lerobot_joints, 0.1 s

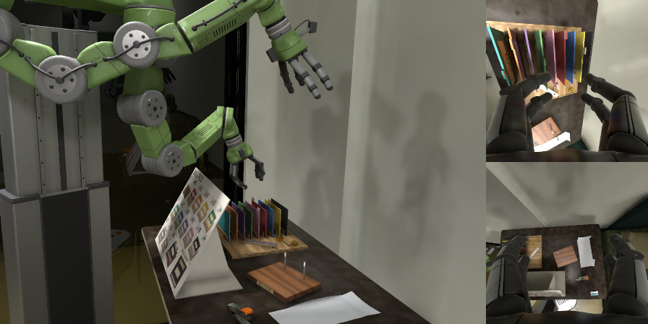R joints -56 57 48 17 151 107 -127, 465 405 563, 23 50 -83, 87 -48 -5, 126, tips 18 -74 147, 18 74 147, -18 74 147, -18 -74 147. L joints 97 -12 26 103 155 118 -72, 92 617 217, 20 37 -91, 44 79 42, 50, tips 18 33 147, 18 -33 147, -18 -33 147, -18 33 147. Torso joints 816. Base. Camera 1063 -484 578, -66 72 -20, 73 68 2
{"right_j1.pos": -55.5, "right_j2.pos": 56.8, "right_j3.pos": 47.7, "right_j4.pos": 16.7, "right_j5.pos": 151.5, "right_j6.pos": 106.7, "right_j7.pos": -127.1, "right_grip.pos": 100, "right_thumb_x.pos": 18.4, "right_thumb_y.pos": -73.9, "right_thumb_z.pos": 146.7, "right_index_x.pos": 18.4, "right_index_y.pos": 73.7, "right_index_z.pos": 146.7, "right_middle_x.pos": -18.4, "right_middle_y.pos": 73.7, "right_middle_z.pos": 146.7, "right_ring_x.pos": -18.4, "right_ring_y.pos": -73.7, "right_ring_z.pos": 146.7, "left_j1.pos": 97.0, "left_j2.pos": -12.4, "left_j3.pos": 25.9, "left_j4.pos": 103.0, "left_j5.pos": 154.7, "left_j6.pos": 117.7, "left_j7.pos": -71.7, "left_grip.pos": 39, "left_thumb_x.pos": 18.4, "left_thumb_y.pos": 33.2, "left_thumb_z.pos": 146.7, "left_index_x.pos": 18.4, "left_index_y.pos": -32.5, "left_index_z.pos": 146.8, "left_middle_x.pos": -18.4, "left_middle_y.pos": -32.7, "left_middle_z.pos": 146.7, "left_ring_x.pos": -18.4, "left_ring_y.pos": 32.9, "left_ring_z.pos": 146.6, "t1.pos": 816.0, "forward.pos": 0.0, "left.pos": 0.0, "turn_left.pos": 0.0}

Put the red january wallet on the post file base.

{"right_j1.pos": -55.5, "right_j2.pos": 56.9, "right_j3.pos": 47.6, "right_j4.pos": 16.7, "right_j5.pos": 151.5, "right_j6.pos": 106.6, "right_j7.pos": -127.1, "right_grip.pos": 100, "right_thumb_x.pos": 18.4, "right_thumb_y.pos": -73.8, "right_thumb_z.pos": 146.7, "right_index_x.pos": 18.4, "right_index_y.pos": 73.6, "right_index_z.pos": 146.7, "right_middle_x.pos": -18.4, "right_middle_y.pos": 73.6, "right_middle_z.pos": 146.7, "right_ring_x.pos": -18.4, "right_ring_y.pos": -73.6, "right_ring_z.pos": 146.7, "left_j1.pos": 96.4, "left_j2.pos": -11.3, "left_j3.pos": 26.0, "left_j4.pos": 101.5, "left_j5.pos": 153.5, "left_j6.pos": 118.5, "left_j7.pos": -71.8, "left_grip.pos": 29, "left_thumb_x.pos": 18.4, "left_thumb_y.pos": 24.7, "left_thumb_z.pos": 146.7, "left_index_x.pos": 18.4, "left_index_y.pos": -24.0, "left_index_z.pos": 146.8, "left_middle_x.pos": -18.4, "left_middle_y.pos": -24.2, "left_middle_z.pos": 146.7, "left_ring_x.pos": -18.4, "left_ring_y.pos": 24.4, "left_ring_z.pos": 146.6, "t1.pos": 816.0, "forward.pos": -0.1, "left.pos": 0.0, "turn_left.pos": 0.0}
